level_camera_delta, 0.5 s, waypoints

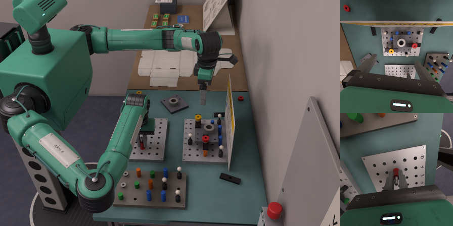R -139 983 936, 0 100 1, -100 0 7, 13. L 111 788 1011, 0 100 0, -24 0 -97, 110. Camera 1886, -2 66 75, 100 3 0

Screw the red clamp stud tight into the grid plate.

R500500499499631501487 L500500500
